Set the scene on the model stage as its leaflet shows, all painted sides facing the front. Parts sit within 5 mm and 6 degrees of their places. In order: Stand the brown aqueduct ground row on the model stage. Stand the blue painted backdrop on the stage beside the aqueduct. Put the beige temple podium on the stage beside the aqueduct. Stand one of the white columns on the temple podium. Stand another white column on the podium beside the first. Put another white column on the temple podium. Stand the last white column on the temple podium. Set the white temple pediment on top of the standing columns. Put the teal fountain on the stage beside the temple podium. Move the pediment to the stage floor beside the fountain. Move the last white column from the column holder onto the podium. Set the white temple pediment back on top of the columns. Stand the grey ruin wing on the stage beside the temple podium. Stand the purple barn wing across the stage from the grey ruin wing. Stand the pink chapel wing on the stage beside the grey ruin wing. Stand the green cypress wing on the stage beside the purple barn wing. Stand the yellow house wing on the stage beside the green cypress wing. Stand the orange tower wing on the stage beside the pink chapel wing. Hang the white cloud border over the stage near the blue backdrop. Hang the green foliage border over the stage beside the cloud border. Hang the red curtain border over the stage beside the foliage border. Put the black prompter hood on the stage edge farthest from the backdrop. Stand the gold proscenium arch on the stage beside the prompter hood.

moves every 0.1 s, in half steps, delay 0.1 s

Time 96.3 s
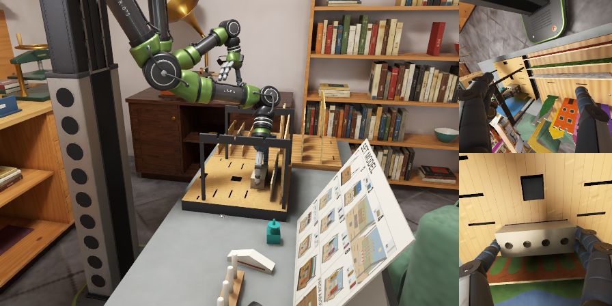C522 R529622502499600501520499598110t500438646i512565647m488564647e455538493 L505571616488583445551553568126t500575646i512426647m488425647e437547587

R498506500
R498506498
R496510497
R496512497
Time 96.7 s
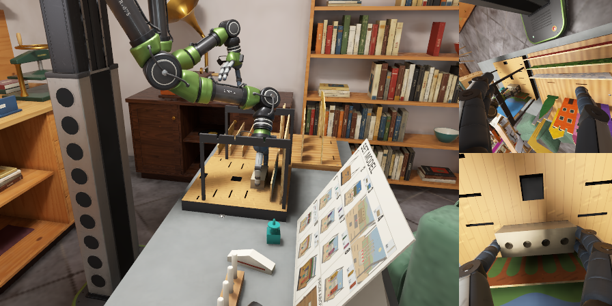C522 R529623503499600501520499598110t500438646i512565647m488564647e455538494 L505571616488583445551553568126t500575646i512426647m488425647e437547587

R496514497
R498512498
R498512498
R498512498
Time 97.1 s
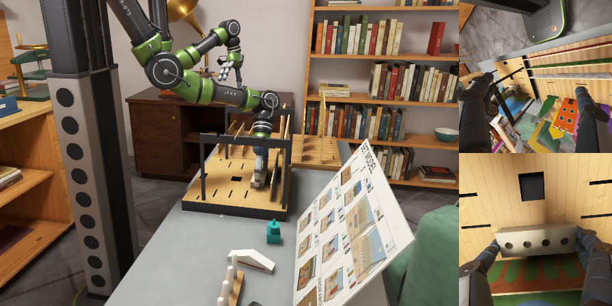C522 R529625503499600501520499598110t500438646i512565647m488565647e457537494 L505571616488583445551553568126t500575646i512426647m488425647e437547587

R498510498
hold
R498498498
hold
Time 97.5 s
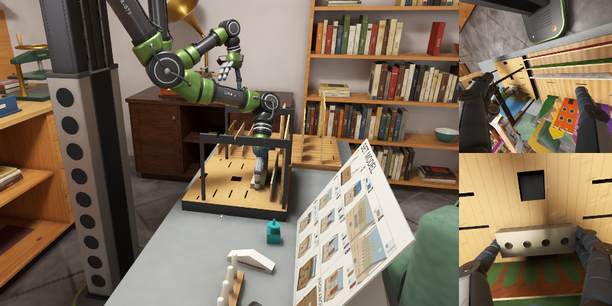C522 R529626503499600501520499598110t500438646i512565647m488565647e457537494 L505571616488583445551553568126t500575646i512426647m488425647e437547587

hold
hold
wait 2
Rt500524502i500477503m500478503
Rt500508502i500492502m500493502
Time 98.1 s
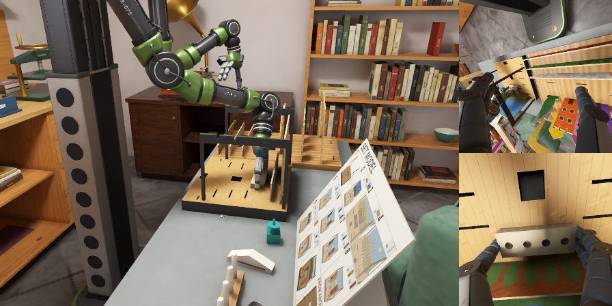C522 R529626503499600501520499598113t500436646i512567647m488567647e457537494 L505571616488583445551553568126t500575646i512426647m488425647e437547587

Rt500499500i500501500m500501500
Rt500498500i500502500m500502500
R498500498t500497500i500503500m500503500
Rt500496500i500503500m500503500
Rt500490500i500506500m500506500
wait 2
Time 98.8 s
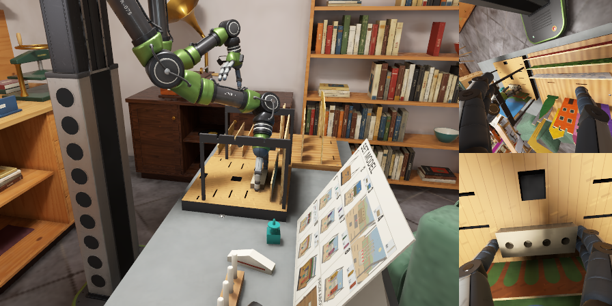C522 R529626502499600501520499598126t500428646i512573646m488572646e457537494 L505571616488583445551553568126t500575646i512426647m488425647e437547587

hold
R496496497
R496482497
R496462497
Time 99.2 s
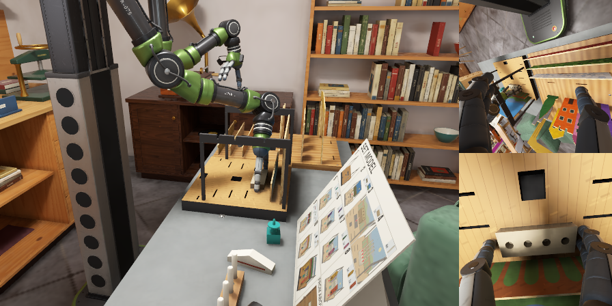C522 R529626502499600501520499598126t500425646i512574646m488574647e456537494 L505571616488583445551553568126t500575646i512426647m488425647e437547587

R500436498500498502500
R501414496501496504500
R511394483506488511500
R521380471510482516500
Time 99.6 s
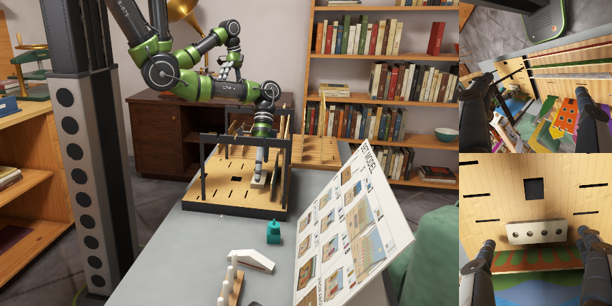C522 R529613502497600502517498598126t500425646i512574646m488574647e453539492 L505571616488583445551553568126t500575646i512426647m488425647e437547587

R527372456512472516500
R526370449510464514500
R512370447509458507500
R496372449506454501500
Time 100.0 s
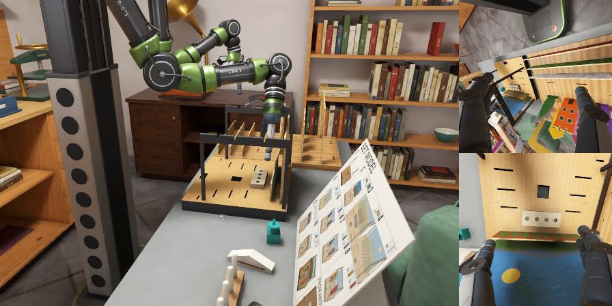C522 R534591494488599507498493600126t500425646i512574646m488574647e456538489 L505571616488583445551553568126t500575646i512426647m488425647e437547587

R476378444505454495500
R466388434505452493500
R455410412507454495500
R452434393509458497500
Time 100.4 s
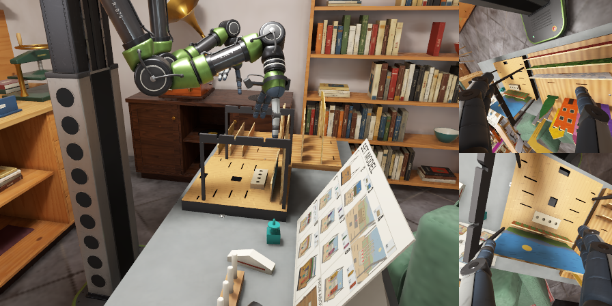C522 R529571483489599508471489595126t500425646i512574646m488574647e449541485 L505571616488583445551553568126t500575646i512426647m488425647e437547587

R449462376511464498500
R448486370512468498500
R446510370512470498500
R443528374512474498500
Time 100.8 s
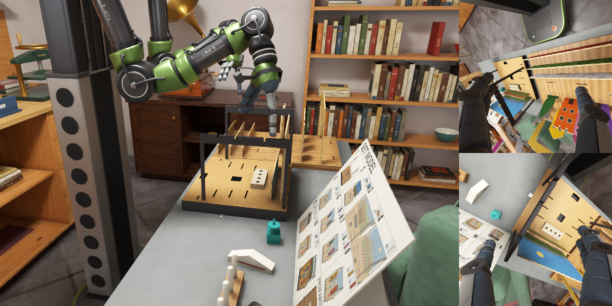C522 R521567462488598513452483586126t500425646i512574646m488574647e440544478 L505571616488583445551553568126t500575646i512426647m488425647e437547587

R445552386511478498500
R447576402509482497500
R453602436503488496500
R459620467499496496500
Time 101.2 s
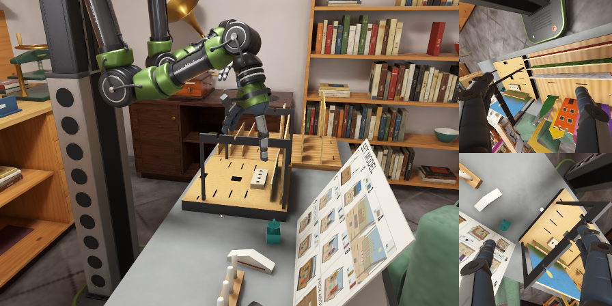C522 R512578444487598517442479578126t500425646i512574646m488574647e431546476 L505571615488583445551552568126t500575646i512426647m488425647e437547587

R467630501495502495500
R474630522495506495500
R483618532493508495500
R487600532493508495500
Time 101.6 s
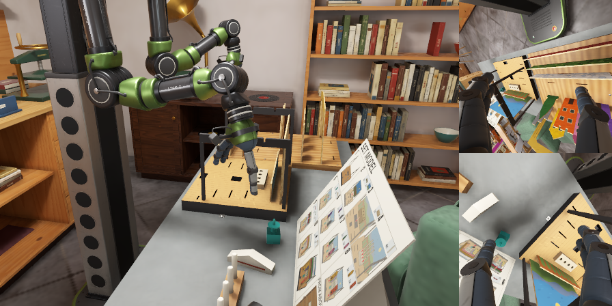C522 R507600446490598515443482580126t500425646i512574646m488574647e421547479 L505571616488583445551552568126t500575646i512426647m488425647e437547588

R490574525
R491550519496504497500
R494526509
hold
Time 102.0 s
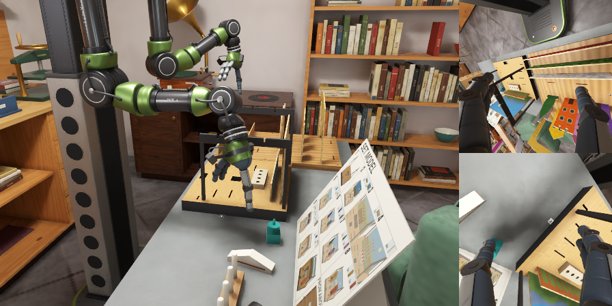C522 R506611450491599512445485582126t500425646i512574646m488574647e418547480 L505571616488583445551552568126t500575646i512426647m488425647e437547588

R500502502
hold
hold
hold
hold
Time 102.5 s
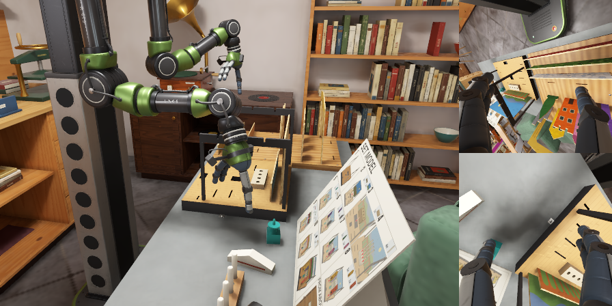C522 R506612450492599512445485582126t500425646i512574646m488574647e418547480 L505571616488583445551552568126t500575646i512426647m488425647e437547588

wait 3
B501497500
B503488500
B506474500
R499502494 B509461500
B512450499
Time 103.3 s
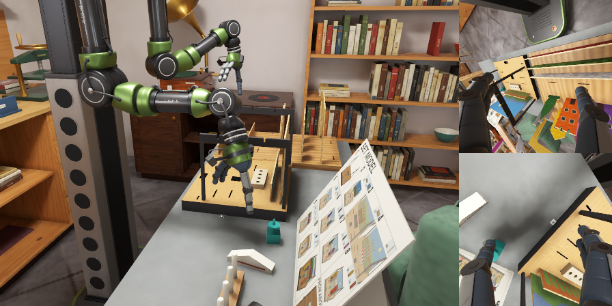C522 R507611444492599512445486582126t500425646i512574646m488574647e419547471 L505572610489582444551553568126t500575646i512426647m488425647e437547578

B514442499
B515437499
B515437500
B515440500
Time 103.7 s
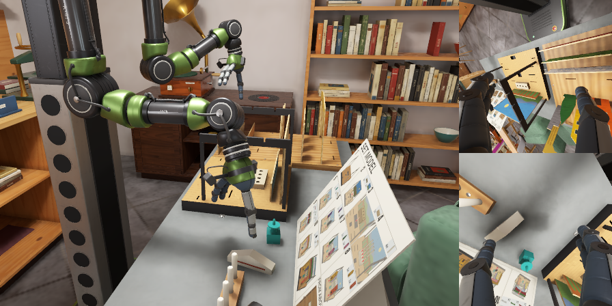C522 R507612417492599513446485583126t500425646i512574646m488574647e419547445 L506571583488583445551552568126t500575646i512426647m488425647e438547553

B513447500
B511456500
B508468500
B505481500
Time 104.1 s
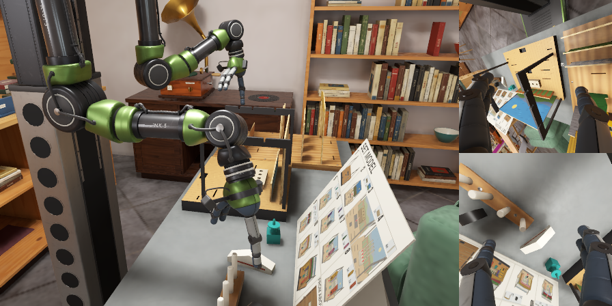C522 R508612396492599513445485582126t500425646i512574646m488574647e420547426 L507571561488583445551552569126t500575646i512426647m488425647e439547533

R499496508
hold
hold
hold
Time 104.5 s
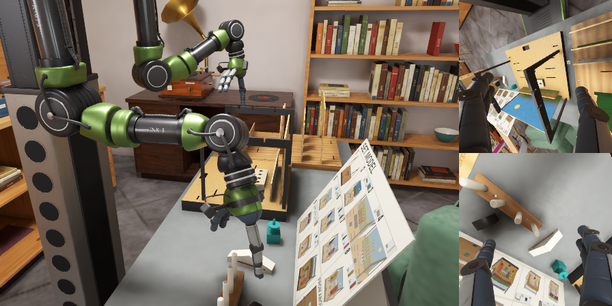C522 R508611394492599512445485582126t500425646i512574646m488574647e420547424 L507571560488583445551552568126t500575646i512426647m488425647e439547531

hold
hold
hold
hold
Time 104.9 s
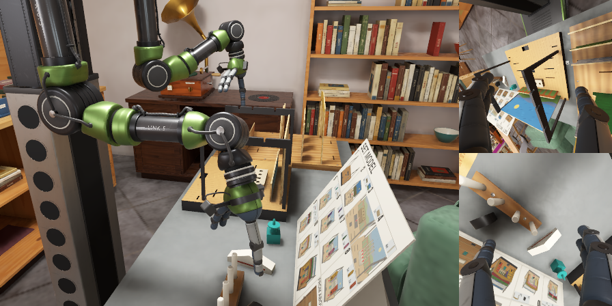C522 R508612394492599512445485582126t500425646i512574646m488574647e420547424 L507571559488583445551552568126t500575646i512426647m488425647e439547531

hold
hold
R494498499t500508500i500492500m500492500
R493498495t500512500i500488500m500488500
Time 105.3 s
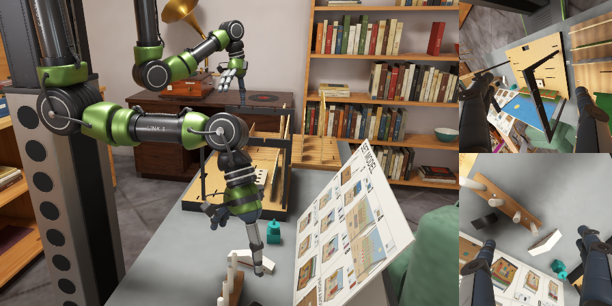C522 R508611394492599512445485582126t500425646i512574647m488574647e420547424 L507571559488583445551552568126t500575646i512426647m488425647e439547531

Rt500511500i500488500m500489500
Rt500510499i500489499m500489499
Rt500511500i500489500m500489500
R496498499t500511500i500489500m500489500
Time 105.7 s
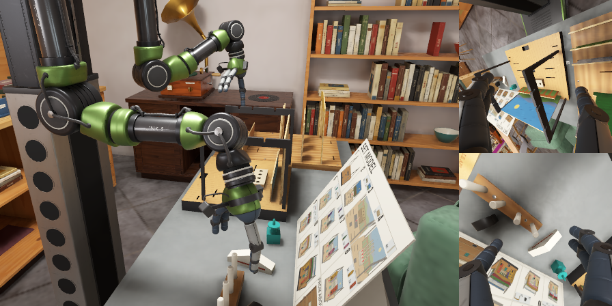C522 R508611393492599512445485582101t500440646i512558647m488558647e420547424 L507571559488583445551552568126t500575646i512426647m488425647e439547531

Rt500511500i500488500m500488500
Rt500511500i500488500m500488500
R498500500t500511500i500488500m500488500
Rt500511500i500488500m500488500
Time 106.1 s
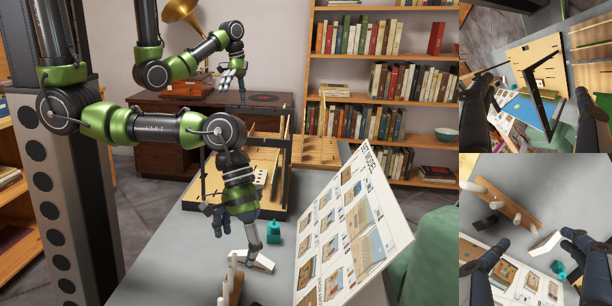C522 R507611393492599512445485582074t500453646i512544647m488544647e419547424 L507571559488583445551552568126t500575646i512426647m488425647e439547531

Rt500511500i500488500m500488500
R498500500t500512500i500488500m500488500
R498502500t500512500i500488500m500488500
Rt500513500i500488500m500488500
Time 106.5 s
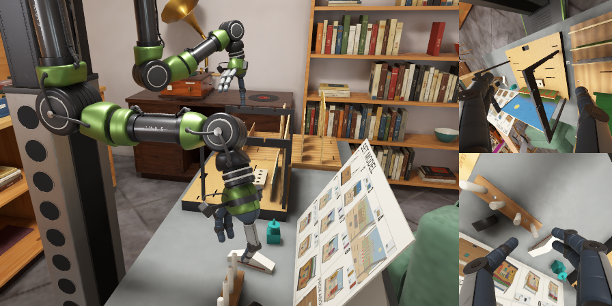C522 R507611393492599512445485582046t500467646i512530647m488530647e419547424 L507571559488583445551552568126t500575646i512426647m488425647e439547531

R498502500t500503499i500498499m500498499
Rt500512496i500491497m500491497
Rt500503500i500499500m500499500
R498502500t500512496i500491498m500491498
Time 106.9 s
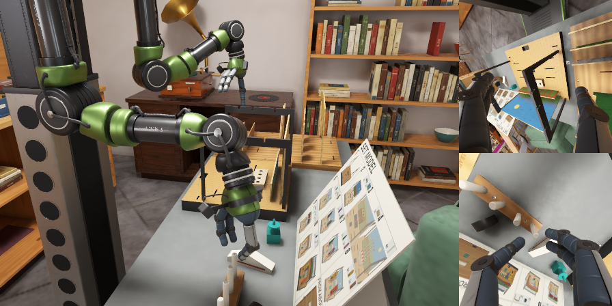C522 R507612393492599512445485582025t500478644i512521645m488521645e420547424 L507571559488583445551552568126t500575646i512426647m488425647e439547531

Rt500518493i500486496m500485496
Rt500499501i500501501m500501501
R498500500t500504500i500496500m500496500
Rt500489505i500507503m500507503
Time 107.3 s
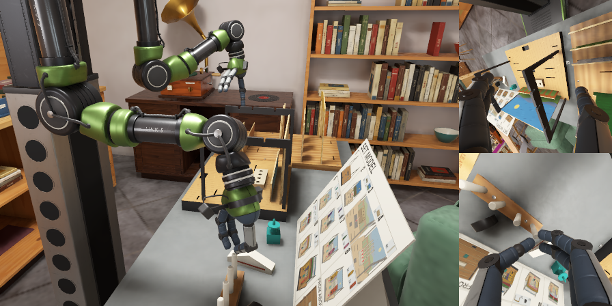C522 R507612393492599512445485582009t500488642i512514644m488514645e420547424 L507571559488583445551552568126t500575646i512426647m488425647e439547531

R498502500
hold
hold
R498500500
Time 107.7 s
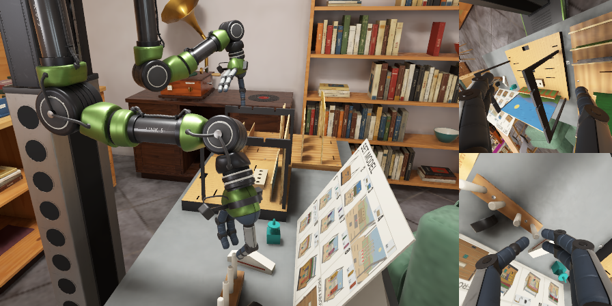C522 R507613393492599512445485582021t500480645i512519646m488518646e420547424 L507571559488583445551552568126t500575646i512426647m488425647e439547531

R498502500
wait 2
R498500500
hold
R498502502
R498506502
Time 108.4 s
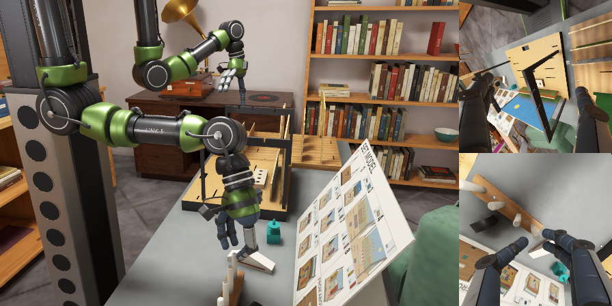C522 R507613393492599512445485582022t500480645i512519646m488519646e420547424 L507571559488583445551552568126t500575646i512426647m488425647e439547531

R498518502
R498530500
R498532500
R498526500
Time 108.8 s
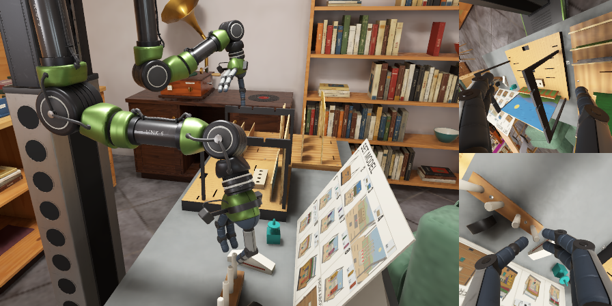C522 R507617393492599512445485582022t500480645i512519646m488519646e420547424 L507571559488583445551552568126t500575646i512426647m488425647e439547531

R498516500
hold
hold
hold
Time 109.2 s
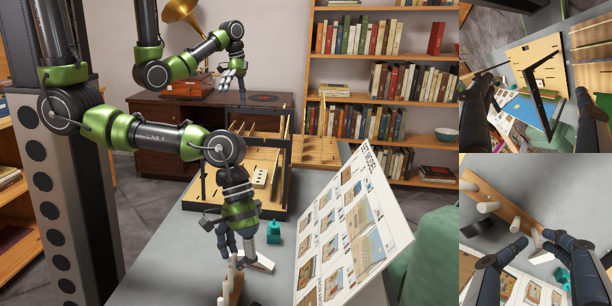C522 R507620393492599512445485582022t500480645i512519646m488519646e420547424 L507571559488583445551552568126t500575646i512426647m488425647e439547531

Rt500503500i500497500m500497500
Rt500505500i500496500m500495500
Ri500496500
Rt500505500i500496500m500495500
Rt500505500i500496500m500495500
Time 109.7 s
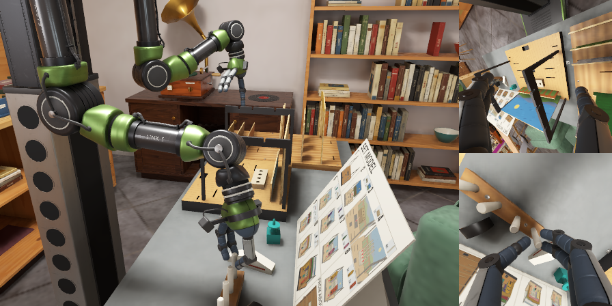C522 R507620393492599512445485582012t500485645i512515646m488514646e420547424 L507571559488583445551552568126t500575646i512426647m488425647e439547531

Rt500505500i500496500m500495500
Rt500505500i500495500m500495500
Rt500505500i500495500m500495500
Rt500501500i500495500m500495500
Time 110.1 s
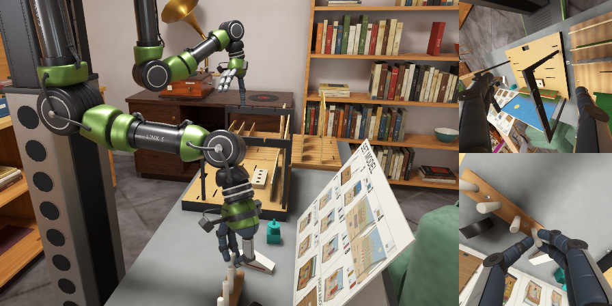C522 R507620393492599512445485582002t500490646i512511647m488509647e420547424 L507571559488583445551552568126t500575646i512426647m488425647e439547531

Rt500502499i500499499m500499499
R498498500t500503498i500498499m500499499
R498486500t500506498i500497499m500498499
R498470500
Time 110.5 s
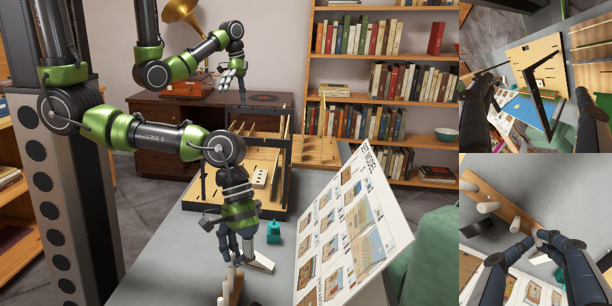C522 R507619393492599512445485582001t500491645i512510647m488508647e420547424 L507571559488583445551552568126t500575646i512426647m488425647e439547531

R498448502t500504499i500496499
R495432507
R485418530502496500500
R473412557502492500500
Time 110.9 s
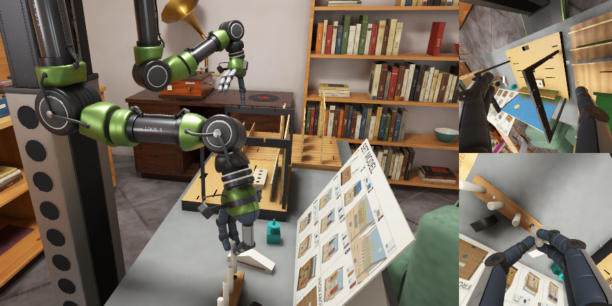C522 R507609395492599512445485582001t500491646i512510647m488508647e418547425 L507571559488583445551552568126t500575646i512426647m488425647e439547531

R459416583504490501500
R450424598504488501500
R447434607504488501500
R446438611504486499500
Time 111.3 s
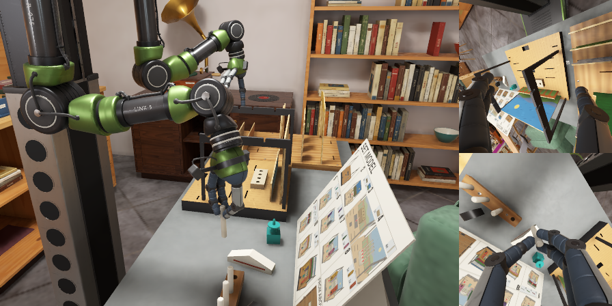C522 R499595410491599513440484578001t500491646i512510647m488508647e408546426 L507571559488583445551552568126t500575646i512426647m488425647e439547531

R446442613504486499500
R446444615504486501500
R446446615504488501500
R445446617506488501500
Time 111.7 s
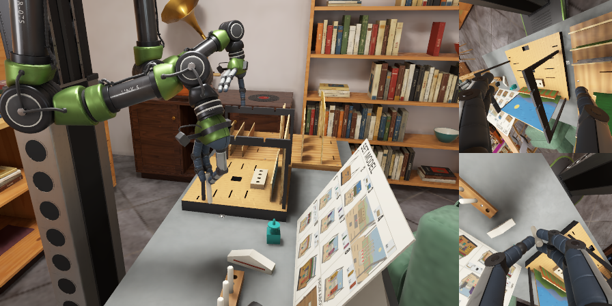C522 R490585430491599513434484573001t500491646i512510647m488508647e400545422 L507571559488583445551552568126t500575646i512426647m488425647e439547532

R445448617506488501500
R447450619506486501500
R453450620504486501500
R461450623504486501500
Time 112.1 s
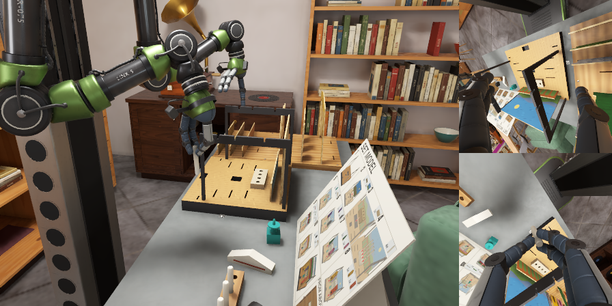C522 R482576450490598515428483567001t500491646i512510647m488508647e401545416 L507571559488583445551552568126t500575646i512426647m488425647e439547531

R474456626504488499500
R490466628502488498500
R520490620
R546518610498496502500
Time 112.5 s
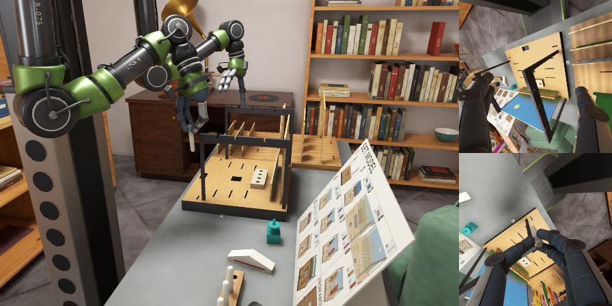C522 R480570471491599515423484562001t500491646i512510647m488508647e413547420 L507571559488583445551552568126t500575646i512426647m488425647e439547531

R571546588
R586566570496502501500
R593578553496504501500
R595586543494506501500
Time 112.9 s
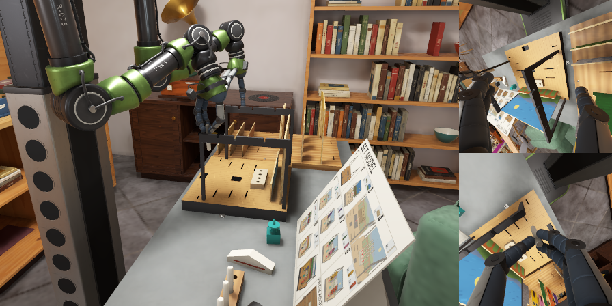C522 R493580485489599512424484563001t500491646i512510647m488508647e426546432 L507571560488583445551552568126t500575646i512426647m488425647e439547531

R592592534
R589594528496504499500
R578586520
R567576512500504498500
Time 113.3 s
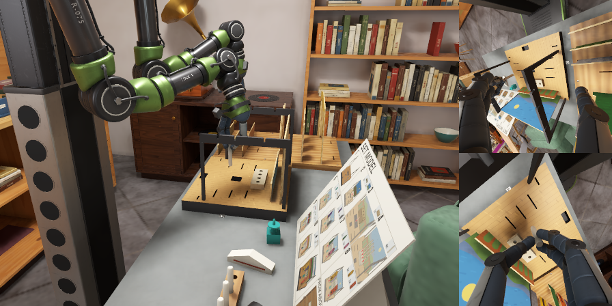C522 R509596491488599509426485565001t500491646i512510647m488508647e437544441 L507571560488583445551552568126t500575646i512426647m488425647e439547531

R550558504
R535542499
R517522497
hold
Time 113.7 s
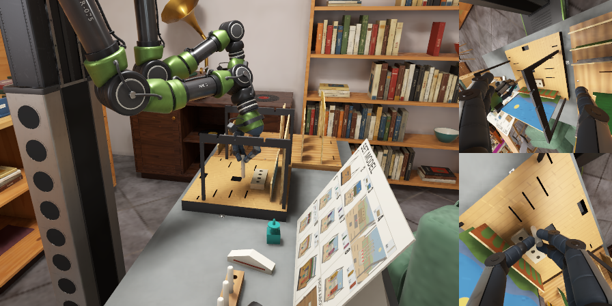C522 R516605491488599510426485566001t500491646i512510647m488508647e442542444 L507571560488583445551553568126t500575646i512426647m488425647e439547531

hold
R498500498
hold
R500500498
R511498496502500500500
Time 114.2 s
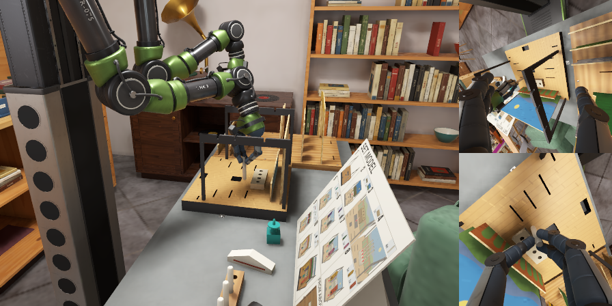C522 R516605491489599510426485566001t500491646i512510647m488508647e442542444 L507571560488583445551553568126t500575646i512426647m488425647e439547531

R525498494504500503500
R543498497505498505500
R557500501503498505500
R552502504500500502500
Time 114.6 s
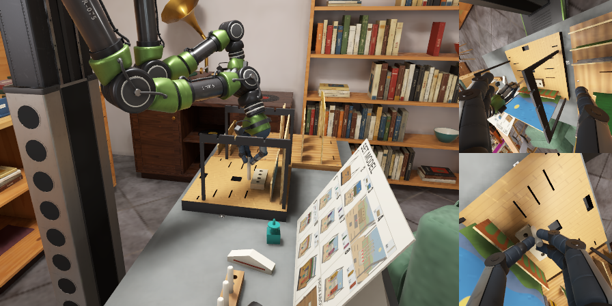C522 R523605491487598512426482565001t500491646i512510647m488508647e447540445 L507571559488583445551552568126t500575646i512426647m488425647e439547531

R537504508494502499500
R517506507
R505506505496500499500
R498506500
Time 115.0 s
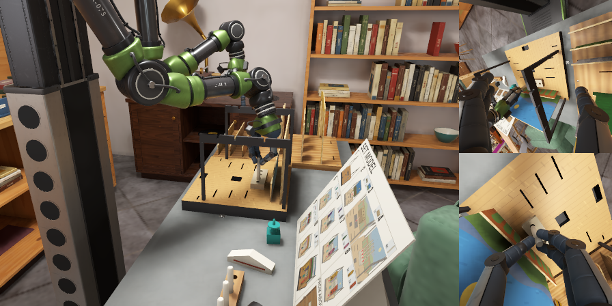C522 R528606492486599509427484566001t500491646i512510647m488508647e452537449 L507571560488583445551553568126t500575646i512426647m488425647e439547531

R498506500
R498508498
R500510498
R498510498
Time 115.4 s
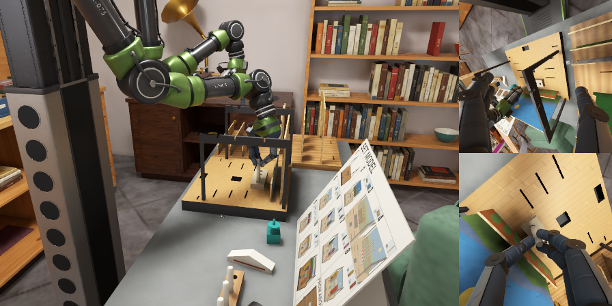C522 R528608492486599509427484566001t500491646i512510647m488508647e453537449 L507571559488583445551553568126t500575646i512426647m488425647e439547531

R498510500
R496510499
R498510500
R498506498
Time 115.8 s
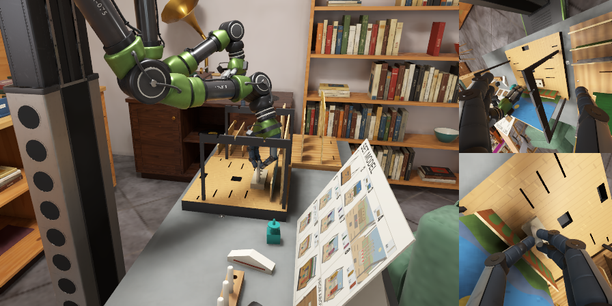C522 R528610492486599509427484566000t500491646i512510647m488508647e453537449 L507571560488583445551553568126t500575646i512426647m488425647e439547531

hold
hold
hold
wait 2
R496498497
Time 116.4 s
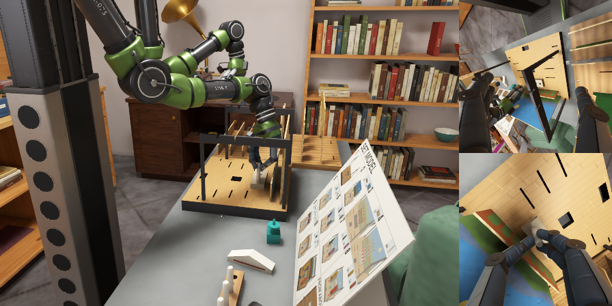C522 R528610492486599509427484566000t500491646i512510647m488508647e453537449 L507571560488583445551553568126t500575646i512426647m488425647e439547531

hold
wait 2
Rm500497499
Rt500500499i500499499m500500499
Rt500494500i500505500m500506500
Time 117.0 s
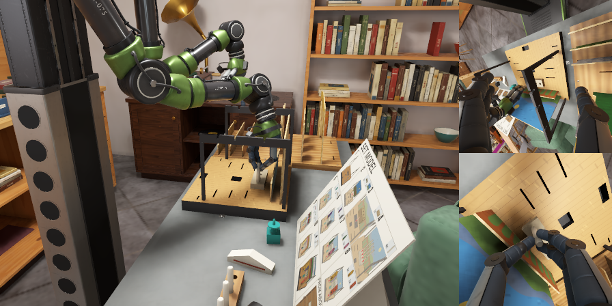C522 R528610492486599509427484566001t500491646i512510647m488508647e453537449 L507571560488583445551553568126t500575646i512426647m488425647e439547531

Rt500489500i500509500m500511500
Rt500490500i500509500m500511500
hold
hold
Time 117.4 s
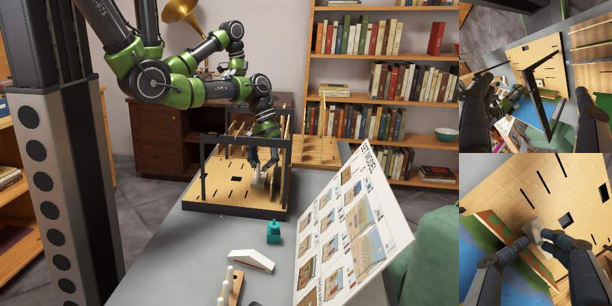C522 R528610492486599509427484566020t500481645i512519647m488518646e453537449 L507571560488583445551553568126t500575646i512426647m488425647e439547531

Ri500501500m500501500
hold
R498484498
R498466498
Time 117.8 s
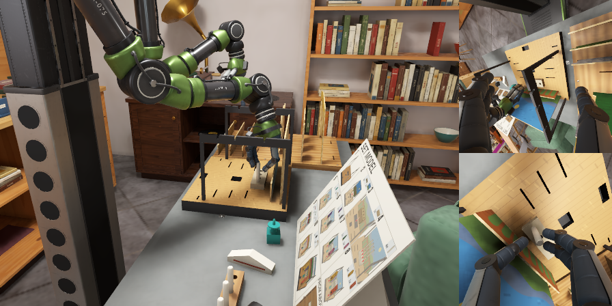C522 R528610492486599509427484566022t500480645i512520647m488519646e453537449 L507571560488583445551553568126t500575646i512426647m488425647e439547531

R497438495502502502500
R493414493503506507500
R489392480507510517500
R485382463512512526500
